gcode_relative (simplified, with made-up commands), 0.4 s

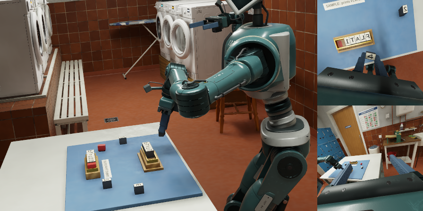R 295 -355 407, 78 62 -9, 62 -79 0, 110. L 362 209 116, 29 -2 -96, -5 -100 0, 27. Base. Camera 21 1641 617, 23 -93 -27, -97 -22 -8

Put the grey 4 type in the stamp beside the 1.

T2 G91 G1 X4.7 Y24.7 Z4.3 A-0.1 B0.0 C-16.2 S1.2
